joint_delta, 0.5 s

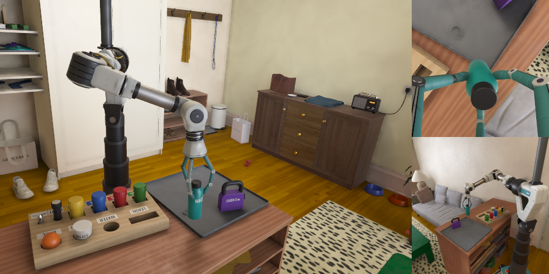R joints 37 98 -56 106 87 -66 64, 390 -653 174, 8 -5 -100, 59 -80 9, 47, tips 0 -28 198, 26 16 199, -27 16 199. Torso joints 441. Base. Camera 278 -1588 738, 13 93 -35, 99 -11 8

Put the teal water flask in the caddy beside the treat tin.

R512709343638567665435485t500519495i474484491m526484491 B500500500
